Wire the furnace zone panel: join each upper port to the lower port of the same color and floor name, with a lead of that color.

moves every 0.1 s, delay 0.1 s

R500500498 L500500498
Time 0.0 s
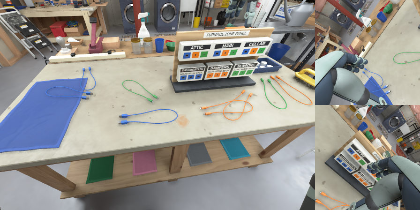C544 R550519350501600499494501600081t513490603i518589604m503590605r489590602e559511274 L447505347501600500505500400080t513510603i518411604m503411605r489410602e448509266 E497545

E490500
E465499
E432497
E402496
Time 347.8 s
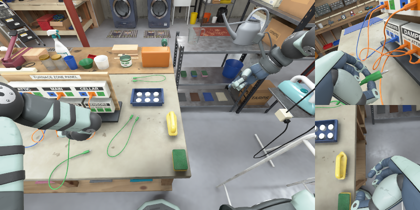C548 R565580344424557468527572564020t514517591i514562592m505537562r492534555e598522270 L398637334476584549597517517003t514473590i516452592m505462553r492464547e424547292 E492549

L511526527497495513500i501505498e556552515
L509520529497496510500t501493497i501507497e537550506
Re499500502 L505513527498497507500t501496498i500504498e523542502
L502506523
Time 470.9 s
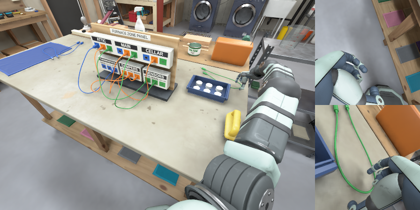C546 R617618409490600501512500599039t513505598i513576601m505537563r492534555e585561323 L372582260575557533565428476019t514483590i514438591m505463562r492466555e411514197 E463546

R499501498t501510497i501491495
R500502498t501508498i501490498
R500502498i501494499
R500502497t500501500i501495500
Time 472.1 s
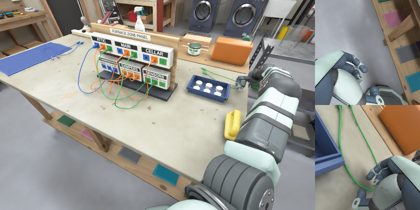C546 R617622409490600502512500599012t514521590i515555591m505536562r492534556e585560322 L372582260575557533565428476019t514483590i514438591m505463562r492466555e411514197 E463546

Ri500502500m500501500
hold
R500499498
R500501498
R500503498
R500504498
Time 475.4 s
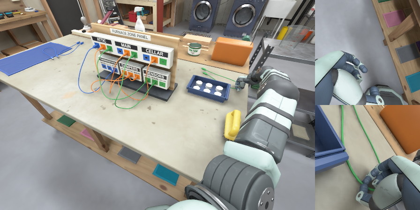C545 R617625409490600502511500599000t515531591i516543592m505537561r492534554e586562323 L372582261575557533565428476019t514483590i514438591m505463562r492466555e411514197 E463546

Rm500500497r500500498
Rm500500497r500500498
Rr500500498
Rm500500497r500500498
Rr500500498
Rm500500498r500500498
Rm500500498r500500498
Rm500500498r500501498
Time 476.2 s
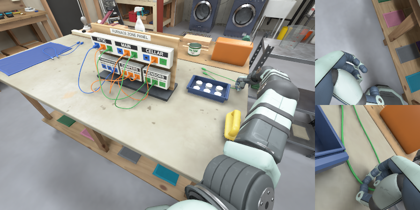C545 R617625409490600502511499599000t515531591i516543592m505537555r492534549e586562323 L372582261575557533565428476019t514483590i514438591m505463562r492466555e411514197 E463546

Rm500500498
Rm500501498
Rr500501499
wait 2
R500496499
R500492499
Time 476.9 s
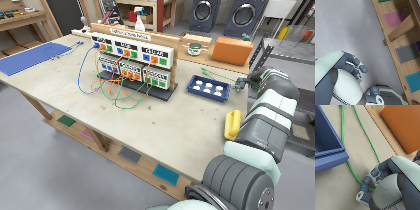C546 R617625409490600502511500599000t515531591i516543592m505538552r492536547e586562323 L372582261575557533565428476019t514483590i514438591m505463562r492466555e411514197 E463546

R499489499
R499487498
R499480500
R499472502
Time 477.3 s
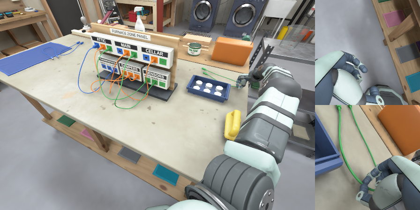C546 R617620409490599501512500599000t515531591i516543592m505538552r492536547e585560322 L372582260575557533565428476019t514483590i514438591m505463562r492466555e411514197 E463546

R499468502
R500470502
R500481501
hold
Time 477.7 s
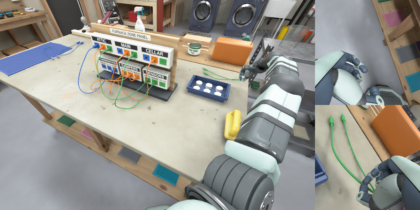C546 R617608410490600502511499599000t515531591i516543592m505538552r492536547e585557322 L372582260575557533565428476019t514483590i514438591m505463562r492466555e411514197 E463546

hold
hold
hold
R499495498e500499501 L500497498e499497501
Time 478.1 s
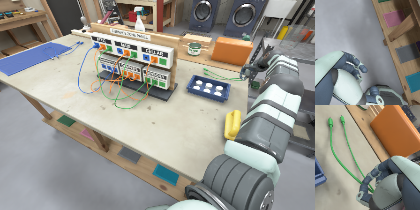C546 R617608410490600502511500599000t515531591i516543592m505538552r492536547e584557322 L372582260575557533565428476019t514483590i514438591m505463562r492466555e411514197 E463546

R499490498500500501500e500494501 L500491498e499492501
R500485498e500487500 L500485499e499486501
R500480498500500500500e500481500 L500481499e499482501
R500475498e499478500 L500476498e500480500
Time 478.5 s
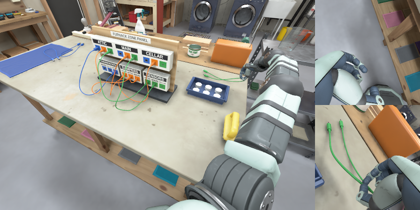C546 R617608410489599501511500599000t515531591i516543592m505538552r492536547e585559322 L372581260575557533565428476019t514483590i514438591m505463562r492466555e411515197 E463546

R499474498e499479500 L499475498e500480500
R499476498e499480501 L499478498e500480501
R500479498e500480501 L500480498e499480501
R500478499e500480500 L500479499e500480501
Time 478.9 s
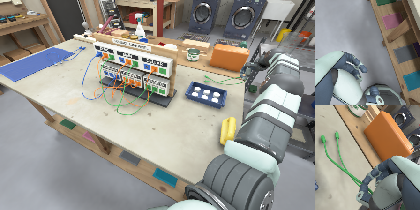C546 R617606410490599501512500599000t515531591i516543592m505538552r492536547e584558322 L372580260575557533565428476019t514483590i514438591m505463562r492466555e412515197 E463546

R500479498e500481500 L500480499e499481501
R499479498e500481500 L500480498e499481500
R500480498e500481501 L500481498e499481501
R500479498e500480500 L500480498e499480501
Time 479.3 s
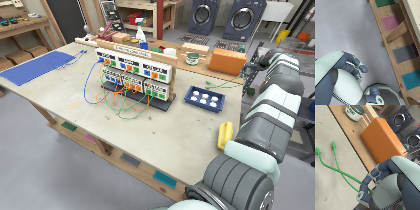C546 R617606410490599501512500599000t515531591i516543592m505538552r492536547e584558322 L372580260575557533565428476019t514483590i514438591m505463562r492466555e412515196 E463546

R500479498e500480500 L500481498e499480501
R499478498e499480501 L500479499e499480501
R499478498e499480501 L500479498e499480501
R500479498e500480500 L500480498e499480501
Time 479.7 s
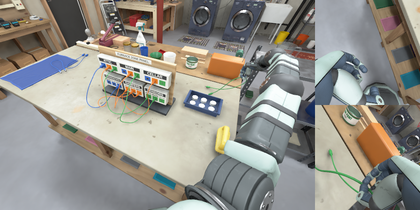C546 R617606410490599501512500599000t515531591i516543592m505538552r492536547e584559322 L372580260575557533565428476019t514483590i514438591m505463562r492466555e412515196 E463546

R499479498e500480500 L500480498e499480501
R500479498e500480500 L500480498e499480501
R500482498e500481501 L500483498e498481502
R499488498e500485501 L500489499e498485503
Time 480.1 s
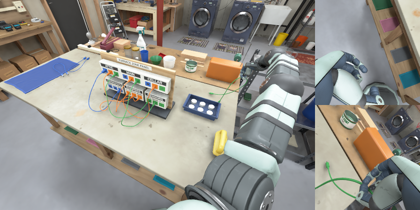C546 R617606410490599501512500599000t515531591i516543592m505538552r492536547e584558322 L372580260575557533565428476019t514483590i514438591m505463562r492466555e412515196 E463546

R499494498 L500495499e498492502
hold
R500498498
hold
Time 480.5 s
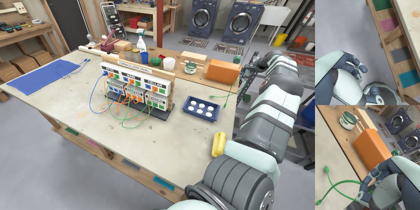C546 R617608410490599501512500599000t515531591i516542592m505538552r492536547e585558322 L372582260575557533565428476019t514483590i514438591m505463562r492466555e411514197 E463546

hold
hold
L499499498
hold
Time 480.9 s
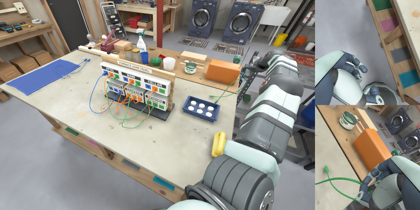C546 R617608410490599501512500599000t515531591i516542592m505538552r492536547e585558322 L372582260575557533565428476019t514483590i514438591m505463562r492466555e411514197 E463546

hold
hold
hold
hold
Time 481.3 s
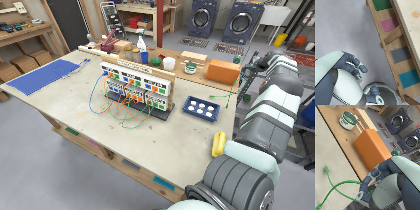C546 R617608410490599501512500599000t515531591i516542592m505538552r492536547e585558322 L372582260575557533565428476019t514483590i514438591m505463562r492466555e411514197 E463546

hold
hold
hold
hold
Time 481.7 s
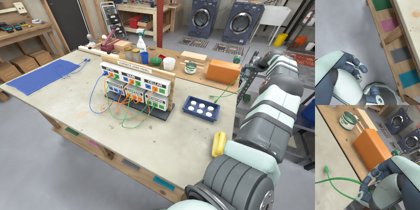C546 R617608410490599501512500599000t515531591i516542592m505538552r492536547e585558322 L372582260575557533565428476019t514483590i514438591m505463562r492466555e411514197 E463546

hold
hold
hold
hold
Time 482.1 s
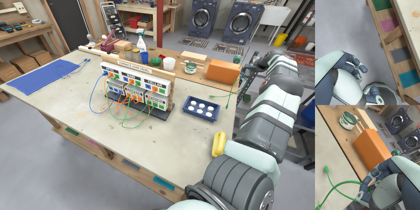C546 R617608410490599501512500599000t515531591i516542592m505538552r492536547e585558322 L372582260575557533565428476019t514483590i514438591m505463562r492466555e411514197 E463546

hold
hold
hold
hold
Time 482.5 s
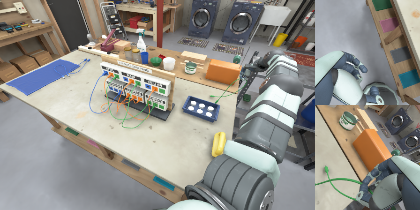C546 R617608410490599501512500599000t515531591i516542592m505538552r492536547e585558322 L372582260575557533565428476019t514483590i514438591m505463562r492466555e411514197 E463546

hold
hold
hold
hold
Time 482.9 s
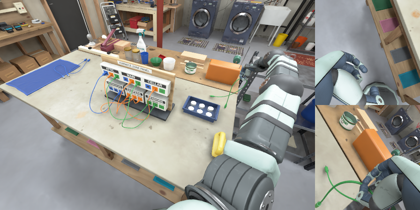C546 R617608410490599501512500599000t515531591i516542592m505538552r492536547e585558322 L372582260575557533565428476019t514483590i514438591m505463562r492466555e411514197 E463546

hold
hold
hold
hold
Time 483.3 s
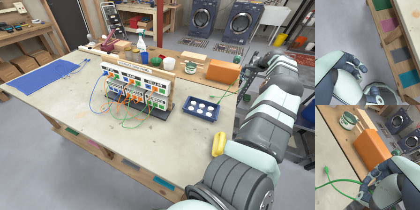C546 R617608410490599501512500599000t515531591i516542592m505538552r492536547e585558322 L372582260575557533565428476019t514483590i514438591m505463562r492466555e411514197 E463546

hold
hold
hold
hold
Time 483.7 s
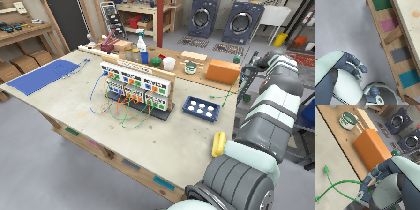C546 R617608410490599501512500599000t515531591i516542592m505538552r492536547e585558322 L372582260575557533565428476019t514483590i514438591m505463562r492466555e411514197 E463546

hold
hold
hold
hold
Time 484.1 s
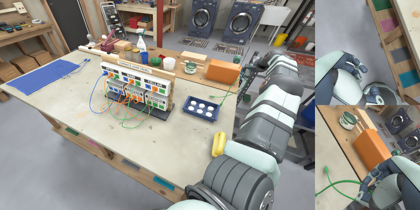C546 R617608410490599501512500599000t515531591i516542592m505538552r492536547e585558322 L372582260575557533565428476019t514483590i514438591m505463562r492466555e411514197 E463546

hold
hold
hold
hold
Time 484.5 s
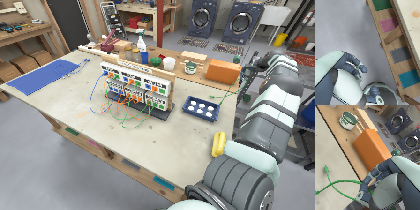C546 R617608410490599501512500599000t515531591i516542592m505538552r492536547e585558322 L372582260575557533565428476019t514483590i514438591m505463562r492466555e411514197 E463546

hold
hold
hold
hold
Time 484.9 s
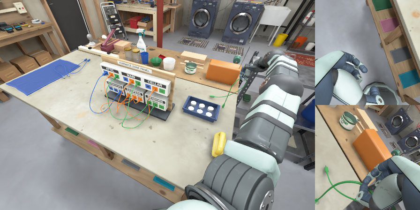C546 R617608410490599501512500599000t515531591i516542592m505538552r492536547e585558322 L372582260575557533565428476019t514483590i514438591m505463562r492466555e411514197 E463546

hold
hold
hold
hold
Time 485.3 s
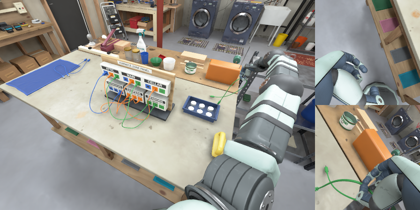C546 R617608410490599501512500599000t515531591i516542592m505538552r492536547e585558322 L372582260575557533565428476019t514483590i514438591m505463562r492466555e411514197 E463546

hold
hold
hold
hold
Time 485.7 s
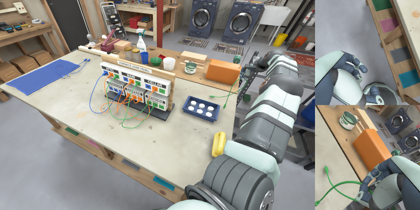C546 R617608410490599501512500599000t515531591i516542592m505538552r492536547e585558322 L372582260575557533565428476019t514483590i514438591m505463562r492466555e411514197 E463546

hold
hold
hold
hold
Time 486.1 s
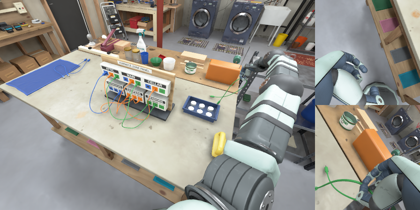C546 R617608410490599501512500599000t515531591i516542592m505538552r492536547e585558322 L372582260575557533565428476019t514483590i514438591m505463562r492466555e411514197 E463546

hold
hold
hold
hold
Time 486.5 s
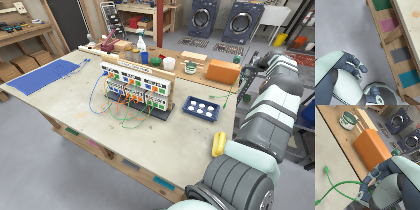C546 R617608410490599501512500599000t515531591i516542592m505538552r492536547e585558322 L372582260575557533565428476019t514483590i514438591m505463562r492466555e411514197 E463546

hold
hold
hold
R498495499502500500500
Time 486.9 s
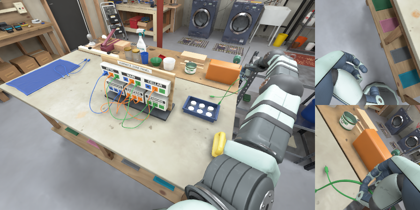C546 R617608410490599501512500599000t515531591i516542592m505538552r492536547e585558322 L372582260575557533565428476019t514483590i514438591m505463562r492466555e411514197 E463546

R496489499504499499500
R493482500507498498500
R491476501509498498500
R490469501511498498500
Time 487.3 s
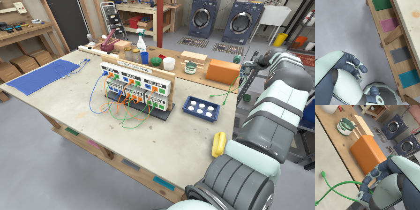C546 R615603411491599509510492599000t515531591i516542592m505538552r492536547e584552320 L372582260575557533565428476019t514483590i514438591m505463562r492466555e411514197 E463546

R490465502513498497500e490472492 L500500498
R490464502514498497500e486475494
R489465502514498497500e484478497
R488465503514498497500e484480498
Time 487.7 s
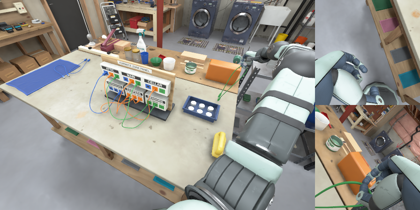C546 R611588413495596528506472596000t515531591i516542592m505538552r492536547e580539317 L372582260575557533565428476019t514483590i514438591m505463562r492466555e411514197 E463546

R488465503514497497500e484483499
R489465502514497497500e483486501
R488467501513497497500e484487500
R486471495510497498500e483486498
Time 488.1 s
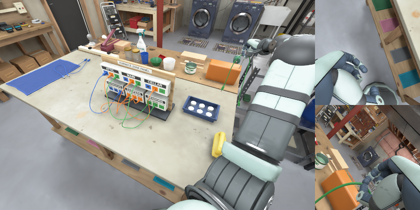C546 R606573416498588547501453588000t515531591i516542592m505538552r492536547e573532317 L372582260575557533565428476019t514483590i514438591m505463562r492466555e411514197 E463546

R484477488507496498500e479485499
R481484480503495498500e475485499
R478491473499495499500e473485499
R476495467496494500500e474484495
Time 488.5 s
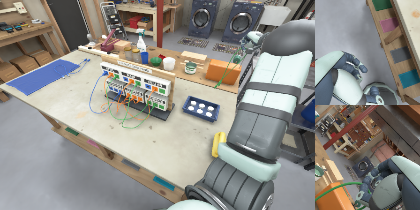C546 R598564410497584554494446584000t515531591i516542592m505538552r492536547e564525316 L372582260575557533565428476019t514483590i514438591m505463562r492466555e411514197 E463546

R476497465494494499500e478483490
R476498464494494499500e480484488
R476498463494494500500
R477499464493494500500
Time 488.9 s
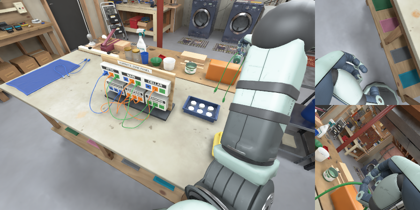C546 R588563395493588547486452587000t515531591i516542592m505538552r492536547e554517312 L372582260575557533565428476019t514483590i514438591m505463562r492466555e412514197 E463546

R477500465494495499500e483486484
R478502466495496499500
R480502467495496500500
R482503468495496500500e486489481
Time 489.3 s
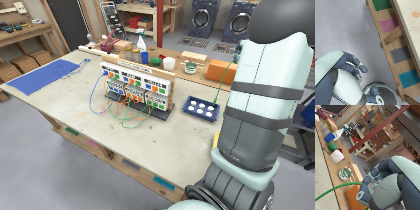C545 R578564380491591540480460589000t515531591i516542592m505538552r492536547e545511305 L372582260575557533565428476019t514483590i514438591m505463562r492466555e412514197 E463546

R483505468496497499500e486488479
R482505467496497499500
R482504468496497499500
R482505469496497499500
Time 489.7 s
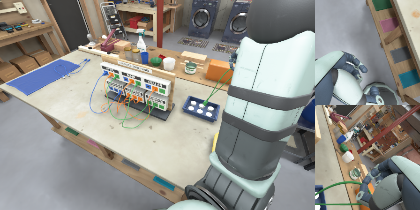C545 R570566366491594534475465590000t515531591i516542592m505538552r492536547e539507297 L372582260575557533565428476019t514483590i514438591m505463562r492466555e412514197 E463546

R483505470496497499500e485494481
R485506473496495499500e493493478
R487508477497492499500
R491510483497489500500
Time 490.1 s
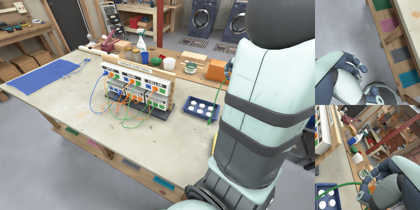C545 R562569353491595528468470590000t515531591i516542592m505538552r492536547e533504288 L372582260575557533565428476019t514483590i514438591m505463562r492466555e412514197 E463546

R494512489497487500500
R495514494497484499500
R496515496498483499500
R497513497498484499500e522503505
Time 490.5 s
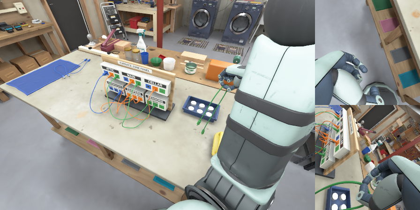C545 R559575349487597522449474582000t515531591i516542592m505538552r492536547e538503289 L372582261575557533565428476019t514483590i514438591m505463562r492466555e412514197 E463546

R498511497498486499500e521502500
R498507497499490500500e515501500
R498504497500494500500
hold
